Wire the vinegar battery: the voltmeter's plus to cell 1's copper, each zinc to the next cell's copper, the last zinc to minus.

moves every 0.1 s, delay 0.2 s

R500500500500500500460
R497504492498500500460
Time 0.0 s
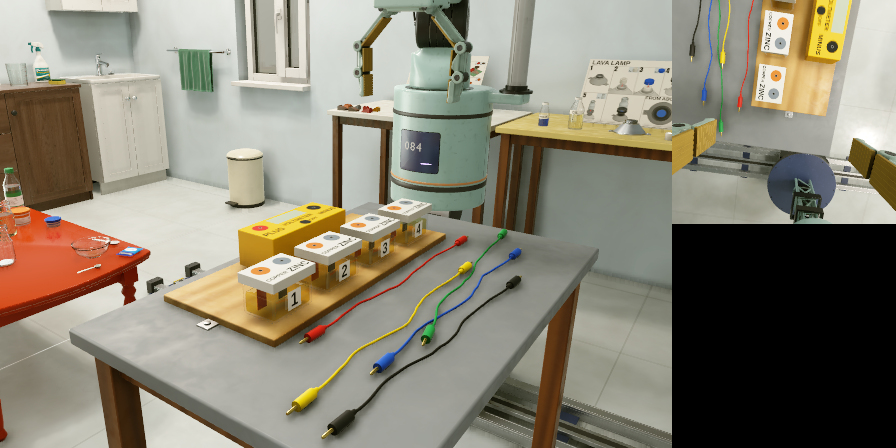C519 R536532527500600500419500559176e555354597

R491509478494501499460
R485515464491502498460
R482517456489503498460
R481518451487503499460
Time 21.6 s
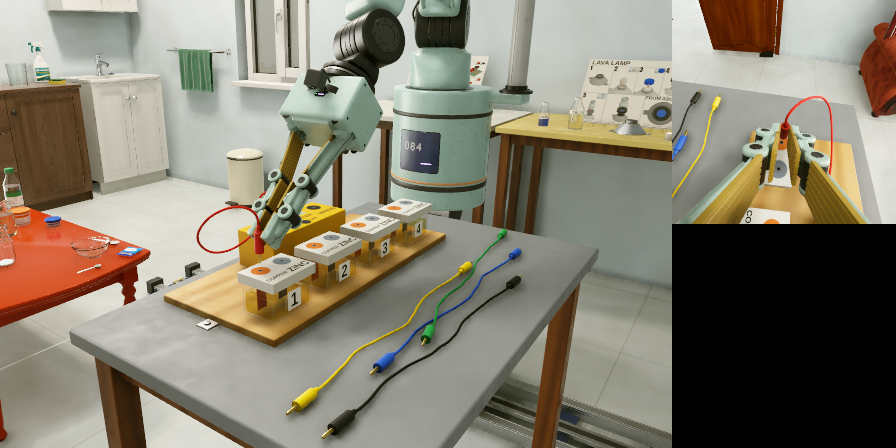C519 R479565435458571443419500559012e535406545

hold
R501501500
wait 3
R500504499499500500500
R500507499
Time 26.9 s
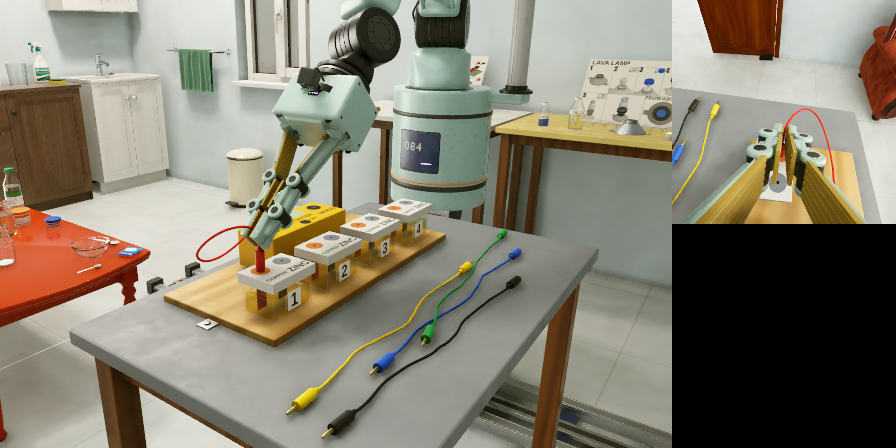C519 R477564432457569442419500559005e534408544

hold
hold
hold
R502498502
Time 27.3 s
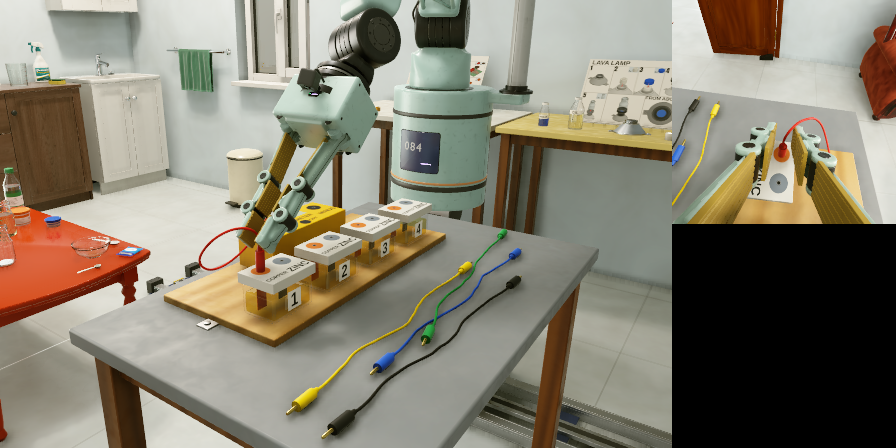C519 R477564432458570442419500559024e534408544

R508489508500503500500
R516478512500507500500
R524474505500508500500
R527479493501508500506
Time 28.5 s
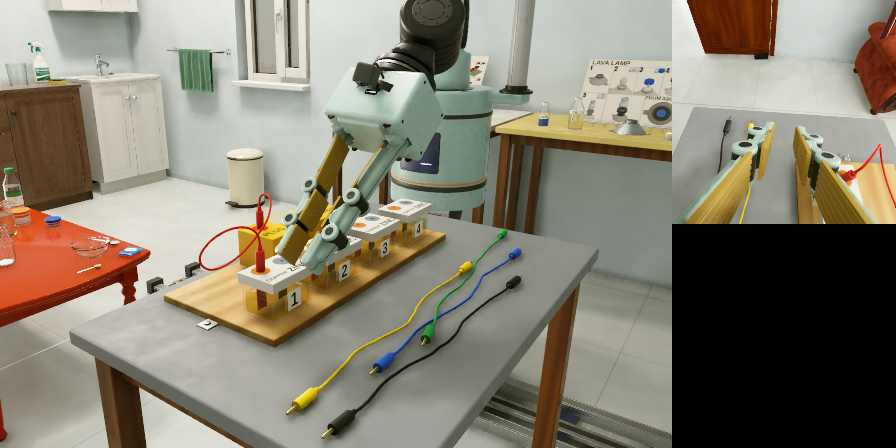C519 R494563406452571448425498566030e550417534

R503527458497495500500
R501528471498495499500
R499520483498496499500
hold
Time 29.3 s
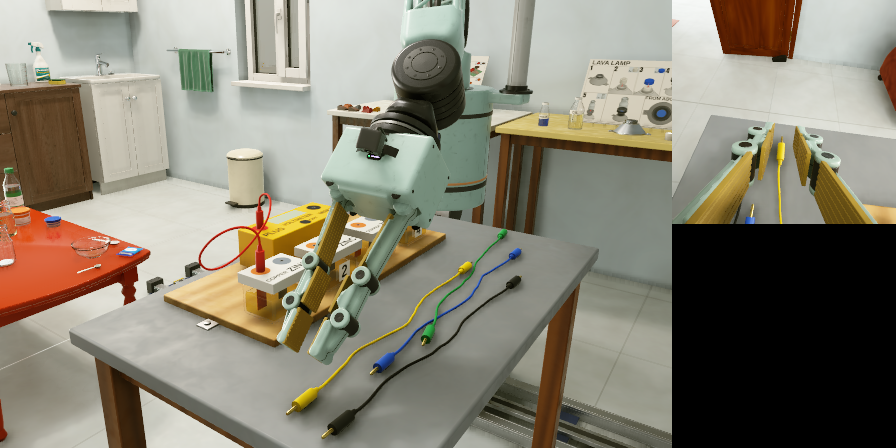C519 R495577385458571443419500559030e548442523

hold
hold
hold
R500513501501498500500
R500527501
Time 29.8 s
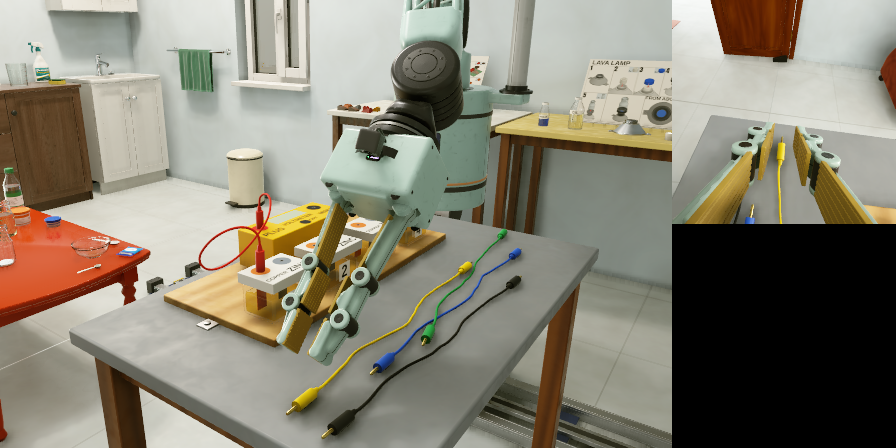C519 R495577385458570442419500559030e548442523

R499533501500498500500
R500526500499499500500
R500515500
R501510500
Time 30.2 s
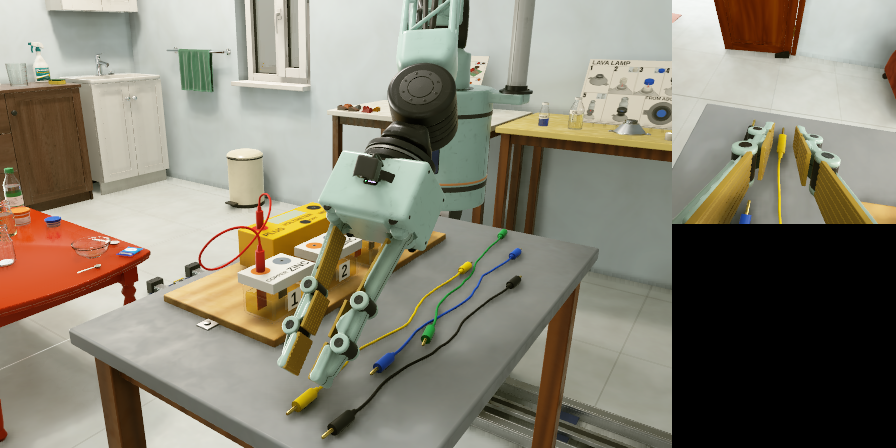C519 R495587386460571442418500557030e547449521

R500504500
hold
hold
R500500500500500500470
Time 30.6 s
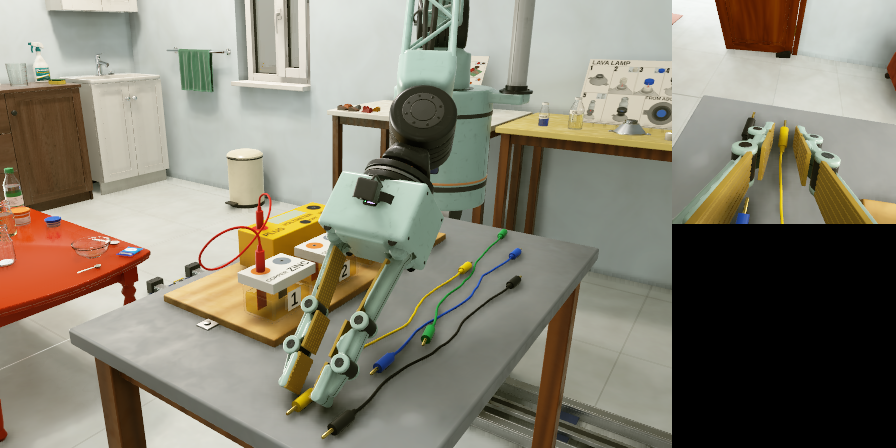C519 R495591386460571442418500557030e547451520

hold
hold
hold
hold
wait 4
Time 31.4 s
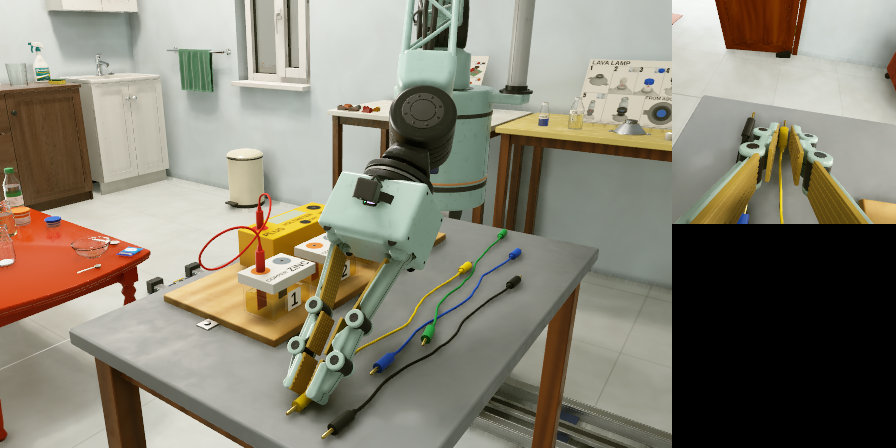C519 R495591386460571442418500557012e547451520

hold
R500496500499501498500
R500488502497504494500
R499481506495507489500
R499479511495508486500
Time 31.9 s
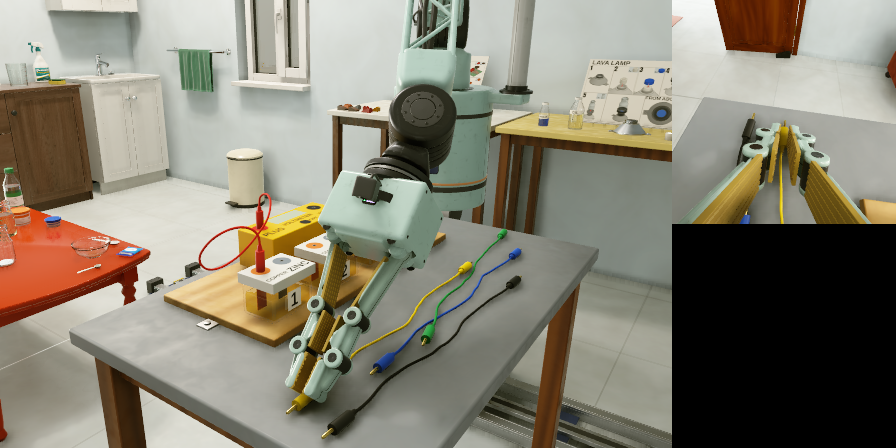C519 R495589386460570441419504559012e546449521

R498480516495509484500
R499482522496510483500
R500485527496510483500
R501489531498510484500
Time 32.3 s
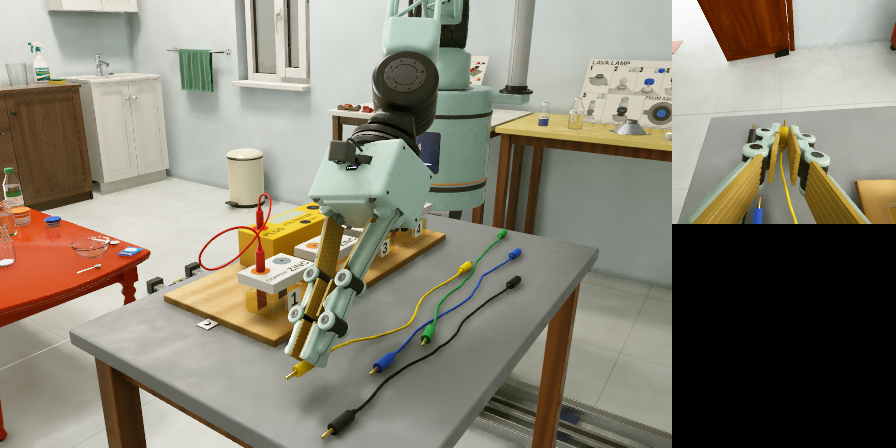C519 R495581390466572440429523567012e543441524

R502490533498510484500
R505490535499510483500
R507491536499510483500
R509491536500510483500
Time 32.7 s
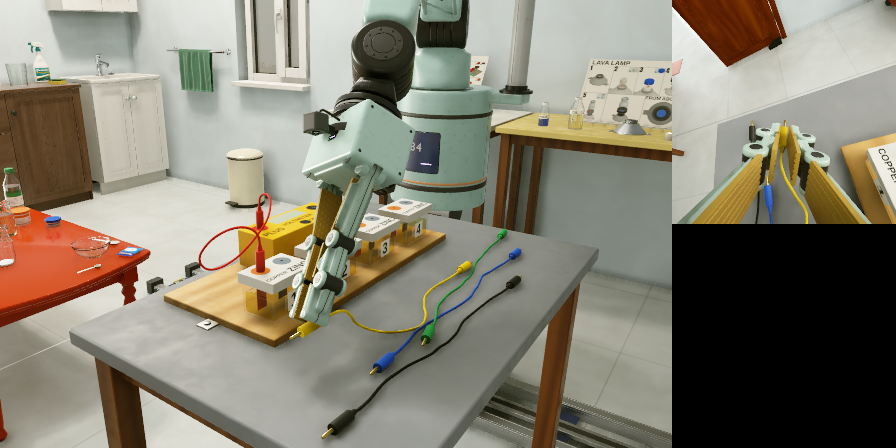C519 R496575401475576441447541575012e539428531

R509490534499510483500
R510493537500509482500
R507489532500509482500
R502485523499509483500
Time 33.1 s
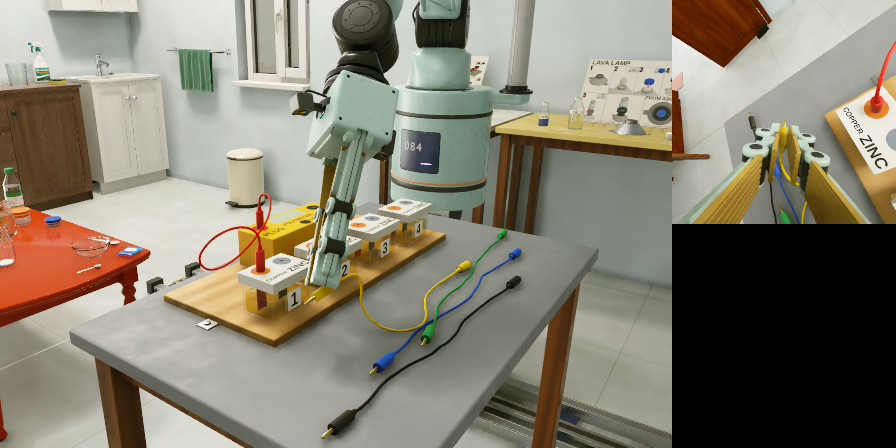C519 R500570416486581443474553581012e535413540

R504499541504509482500
R495486524501511482500
R491491525502509483500
R487491525503509482500
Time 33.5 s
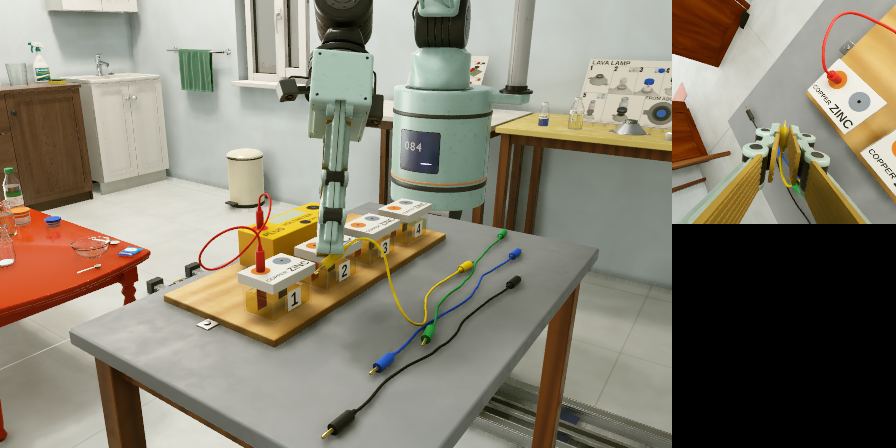C519 R499563426497582442498557582012e529405547

R483494524503509482500
R480495521503509482500
R480497518503509483500
R481498517503509483500
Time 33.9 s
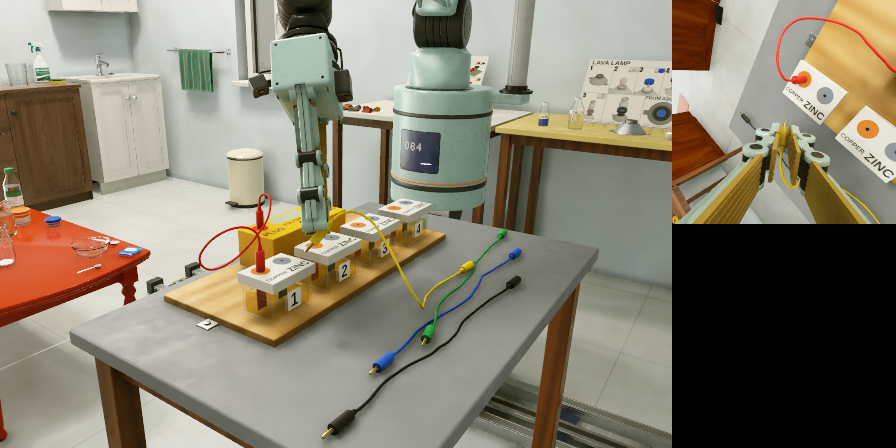C519 R493560435509583445524552582012e520402553

R482500514503510484500
R483502511503510483500
R486503509503509483500
R487504507503509484500
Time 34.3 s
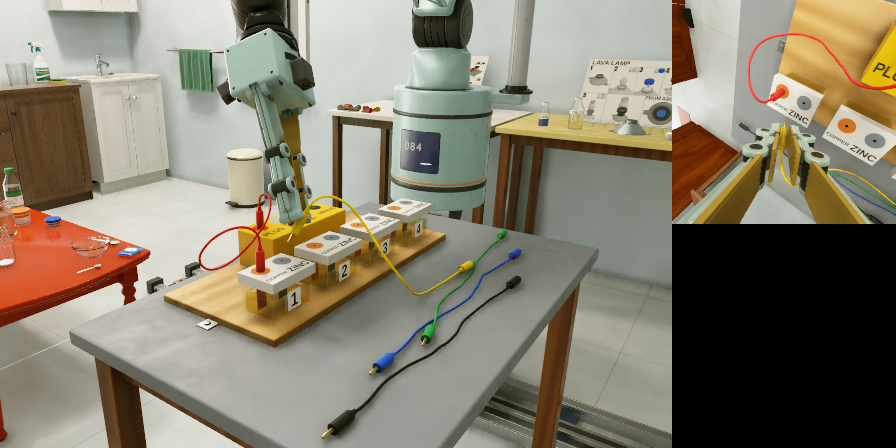C519 R486559441521582446547540579012e509405557

R490505506503509484500
R491507504503510484500
R493507503503510483500
R495508502503509483500
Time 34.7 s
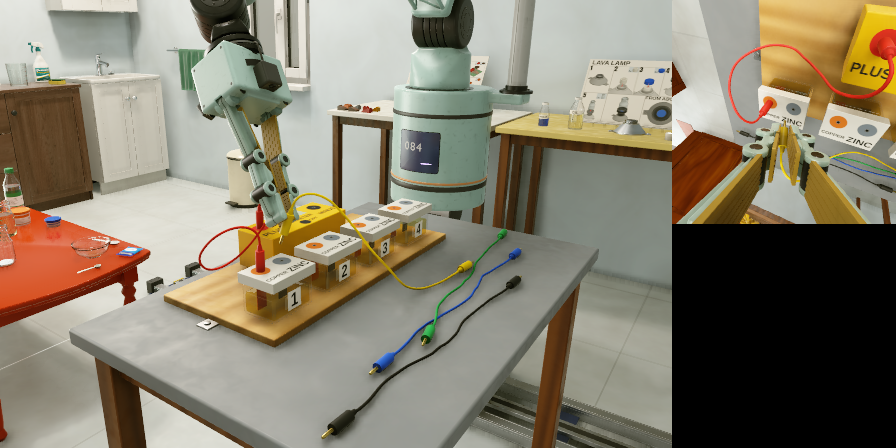C519 R481561444532578447565523573012e500411558

R497509501502508484500
R498508500502507486500
R498506500501505490500
hold
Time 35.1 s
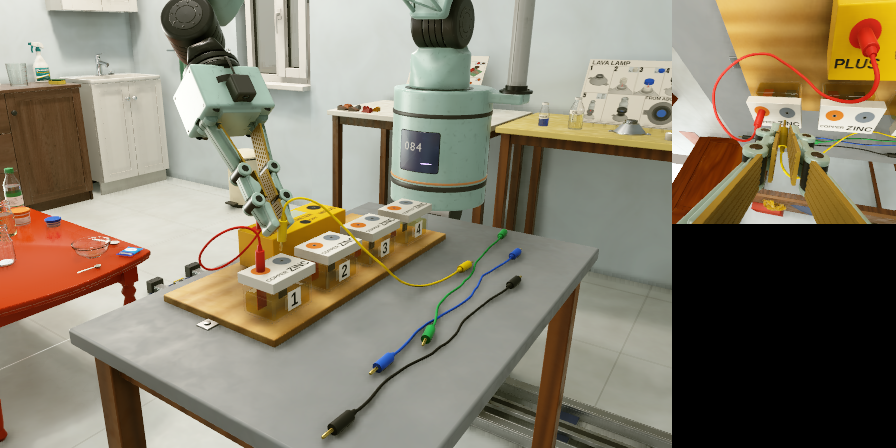C519 R479565444543572446576503564012e492420557

R501500500500501499500
hold
R500500500
R500502500
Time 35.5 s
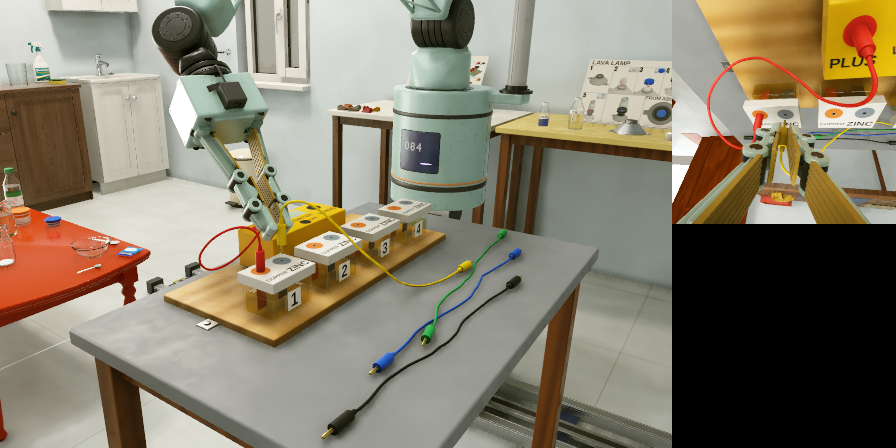C519 R479565444545570445578500563012e491422557

R501505500500500501500
R501508500
R500509500
R499509500
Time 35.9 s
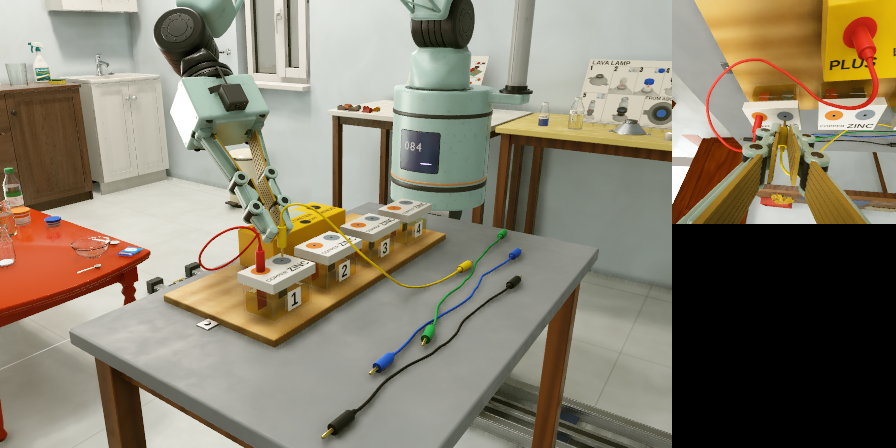C519 R480567444544571445578500563012e491422557

R499509500
R500510500501500501500
R500511500
R500510500
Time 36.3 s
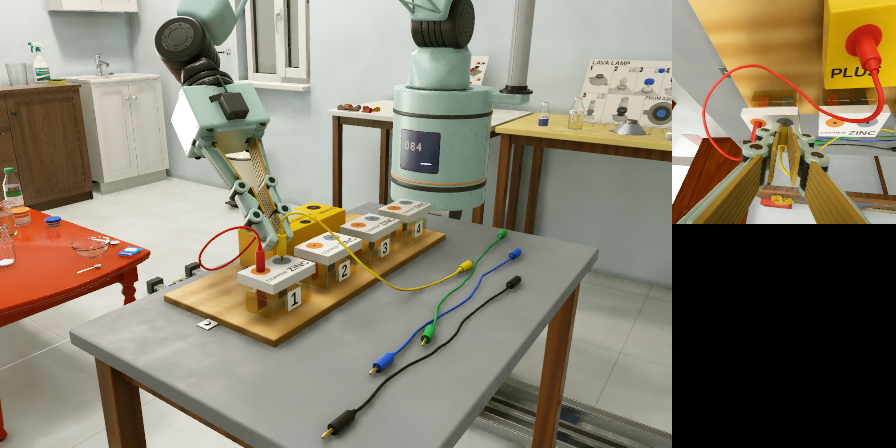C519 R479570444544571445578500563012e490424556

R500512500502500501500
R501513500
hold
hold
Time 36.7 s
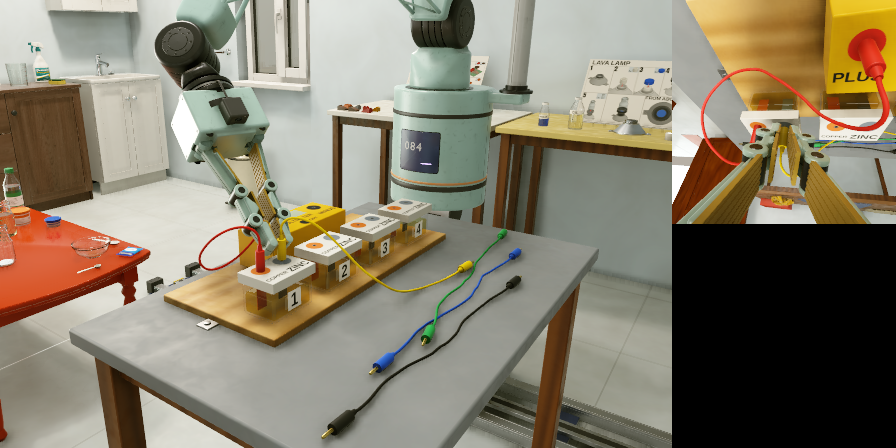C519 R479572444544571445578500563012e490426555

hold
hold
R500504500501500501500
R500501500500500500512
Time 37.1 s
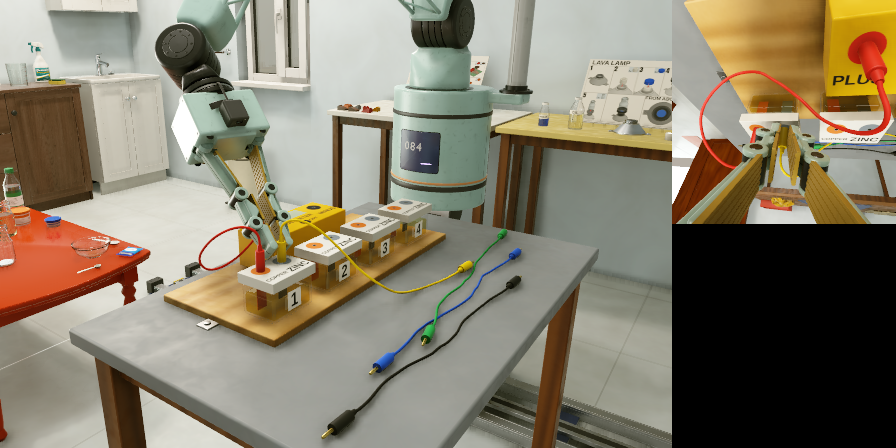C519 R479572444544571445578501563012e490426555

R500500500500500500500
hold
hold
R499499501500499500500
